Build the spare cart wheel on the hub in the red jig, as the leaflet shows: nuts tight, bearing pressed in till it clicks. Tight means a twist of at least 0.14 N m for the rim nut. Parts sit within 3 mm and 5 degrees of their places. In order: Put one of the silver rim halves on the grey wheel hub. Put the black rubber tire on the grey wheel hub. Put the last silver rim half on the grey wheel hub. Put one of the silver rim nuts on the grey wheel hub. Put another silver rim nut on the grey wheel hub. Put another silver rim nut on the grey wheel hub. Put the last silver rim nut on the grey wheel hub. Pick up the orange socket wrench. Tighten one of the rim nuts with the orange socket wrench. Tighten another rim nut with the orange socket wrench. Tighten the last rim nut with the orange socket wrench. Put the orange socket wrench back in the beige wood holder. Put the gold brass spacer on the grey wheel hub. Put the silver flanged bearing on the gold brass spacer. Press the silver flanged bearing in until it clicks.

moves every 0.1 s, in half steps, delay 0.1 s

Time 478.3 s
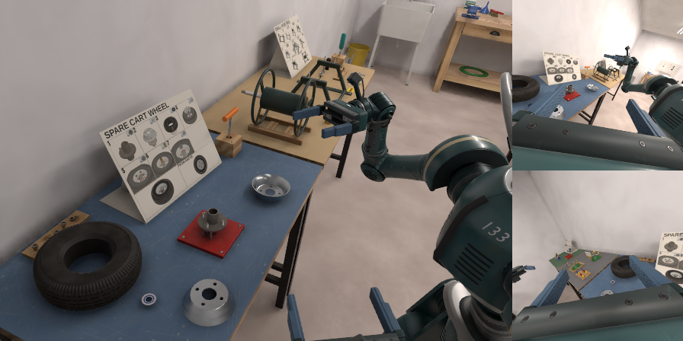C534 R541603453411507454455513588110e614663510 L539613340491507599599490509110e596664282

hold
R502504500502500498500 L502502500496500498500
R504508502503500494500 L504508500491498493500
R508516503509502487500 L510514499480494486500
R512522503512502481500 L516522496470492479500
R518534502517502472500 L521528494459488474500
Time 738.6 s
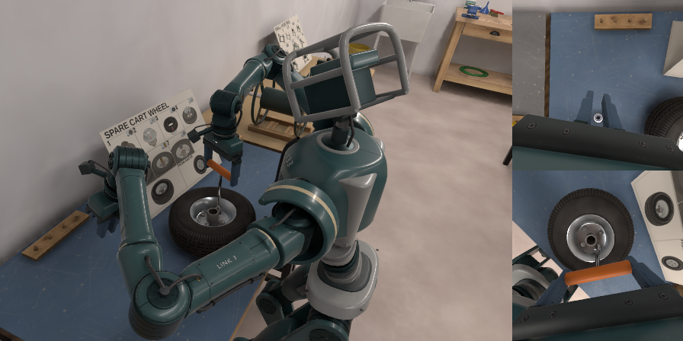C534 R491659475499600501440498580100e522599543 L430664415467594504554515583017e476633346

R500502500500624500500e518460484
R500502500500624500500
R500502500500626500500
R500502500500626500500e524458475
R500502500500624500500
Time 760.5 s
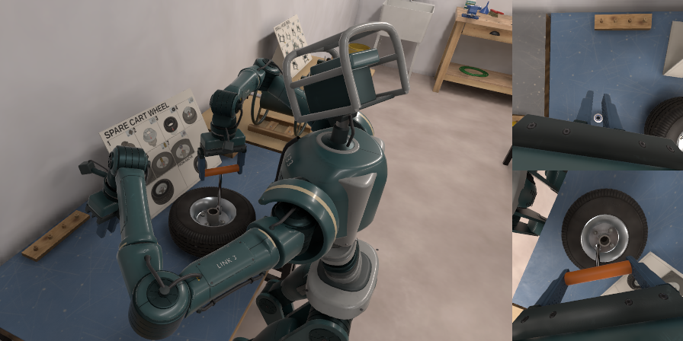C534 R491659475499600501409499460100e517611545 L430664415467594504554515583017e476633346

R500500500500532500490
R500502500500580500490
R500502500500614500500e512468495
R500502500500622500500
R500502500500622500500
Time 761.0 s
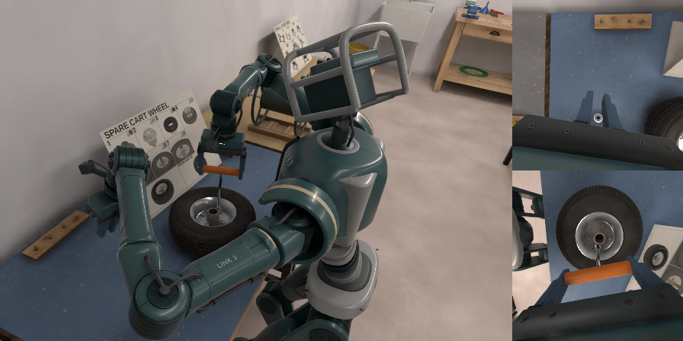C534 R491659475499600501402499518100e519607544 L430664415467594504554515583017e476633346

R500502500500624500500
R502502500500626500500e517460490
R502502500500626500500
R502502500500624500500
R500502500500624498500
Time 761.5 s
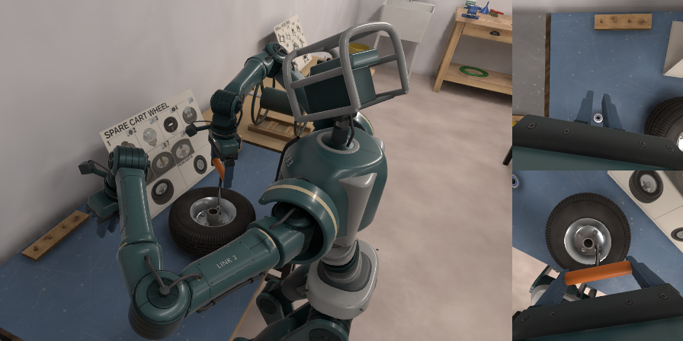C534 R491659475498600501472499596100e523598542 L430664415467594504554515583017e476633346

R500502500500624498500e520460482
R500502500500624498500
R502502500500624500500
R502502500500624500500
R500502500500594500500
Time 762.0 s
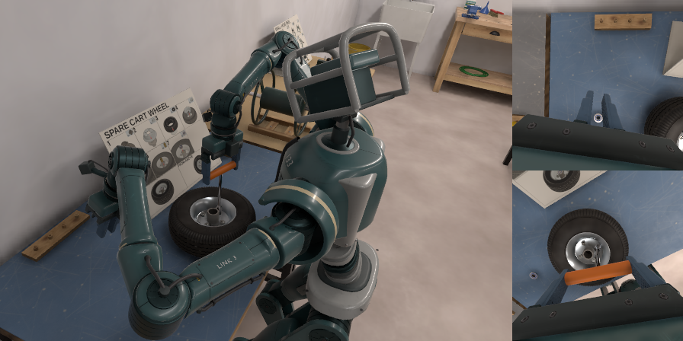C534 R491659475499600501574501567100e528588538 L430664415467594504554515583017e476633346

R500502500500546500500
hold
R500502500500500500500
R500502500500500498510
hold
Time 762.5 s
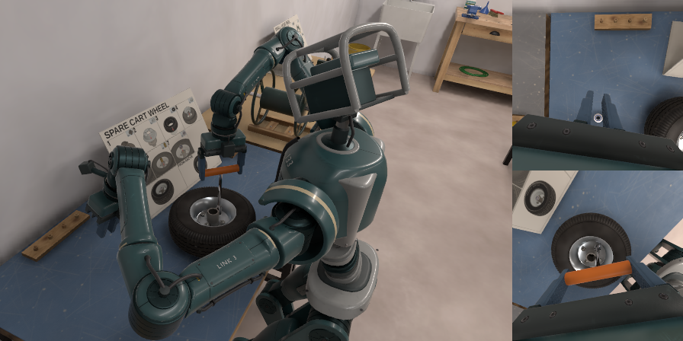C534 R491659475499600501591501541100e530584535 L430664415467594504554515583017e476633346

hold
hold
hold
R500500500500468502500
R500500500500420500500
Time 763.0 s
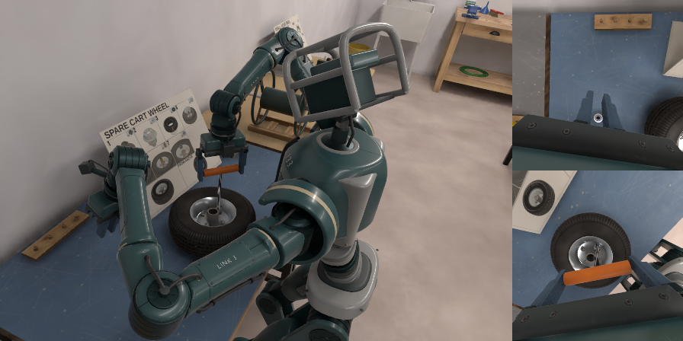C534 R491659475499600501591500542110e530584535 L430664415467594504554515583017e476633346

R500500500500388500500
R498500500500376500500e480536520
R500500500500376500500
R500498500500376500500
R500500500500376500500
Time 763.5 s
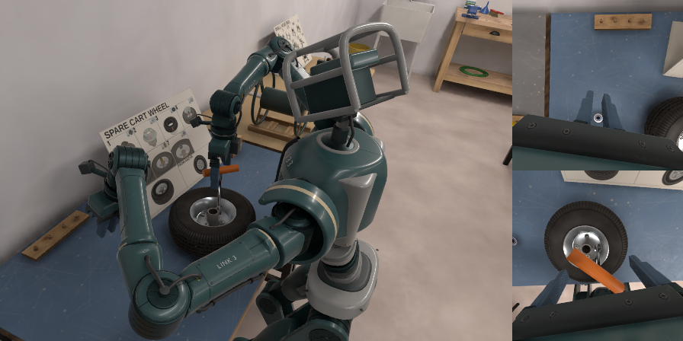C534 R492659475500600501512499599110e525592540 L430664415467594504554515583017e476633346

R500500500500374500500
R500500500500376500500
R500500500500378500500e487530507
R500500500500376500500
R500500500500376500500
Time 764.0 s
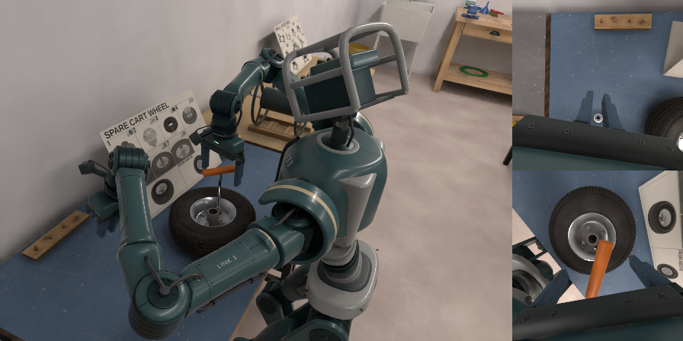C534 R491659475499600501416499554110e521603543 L429664415467594504554515583017e476633346

R500502500500374500500
R500500500500374500500
R500500498500406500500e492518501
R500500498500456500460
R500500500500490500460
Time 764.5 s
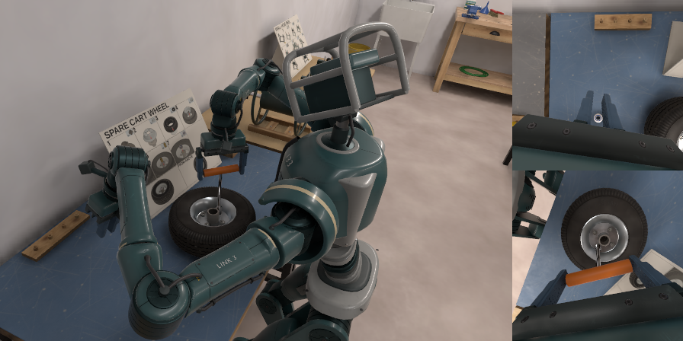C534 R491659475499600501408500461110e517611545 L429664415467594504554515583017e476633346

R500500500500500500460
R500500500500500500460
R500500500500500500490
R500500500500526500490
R500500500500566500490
